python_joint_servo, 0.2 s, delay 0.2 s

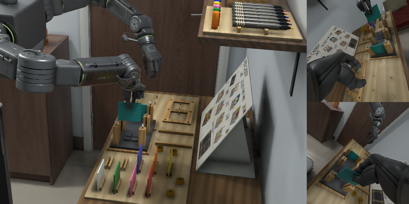R joints 97 47 -106 103 118 -46 -42, 487 -96 180, 0 3 -100, 10 99 3, 0, tips 12 31 104, 20 42 105, 5 45 105, -8 35 47, -18 34 43. L joints 100 67 -113 108 98 -40 -14, 504 235 160, 0 0 -100, -63 77 0, 32, tips 13 -17 104, 20 -61 105, 5 -62 106, -9 -34 55, -18 -32 50. Torso joints 785. Base. Camera 726 -1442 868, -11 89 -44, 99 14 4
right.servo_j([1.687, 0.822, -1.850, 1.792, 2.058, -0.806, -0.741])
right.gripper.move(0.000)
right.move_thumb(0.012, 0.031, 0.104)
right.move_index(0.020, 0.042, 0.105)
right.move_middle(0.005, 0.045, 0.105)
right.move_ring(-0.008, 0.035, 0.047)
right.move_little(-0.018, 0.034, 0.043)
left.servo_j([1.747, 1.161, -1.967, 1.892, 1.717, -0.693, -0.252])
left.gripper.move(0.032)
left.move_thumb(0.013, -0.017, 0.104)
left.move_index(0.020, -0.061, 0.105)
left.move_middle(0.005, -0.062, 0.106)
left.move_ring(-0.009, -0.034, 0.055)
left.move_little(-0.018, -0.032, 0.050)
torso.move(0.785)
base.move(0.000, 0.000, 0.000)

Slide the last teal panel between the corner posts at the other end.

right.servo_j([1.667, 0.794, -1.836, 1.752, 2.116, -0.842, -0.855])
right.move_thumb(0.014, 0.040, 0.101)
right.move_index(0.020, 0.042, 0.104)
right.move_middle(0.004, 0.041, 0.103)
right.move_ring(-0.008, 0.036, 0.047)
right.move_little(-0.018, 0.034, 0.044)
left.servo_j([1.750, 1.163, -1.965, 1.893, 1.719, -0.696, -0.253])
left.move_thumb(0.012, -0.016, 0.104)
left.move_little(-0.018, -0.033, 0.049)
torso.move(0.783)
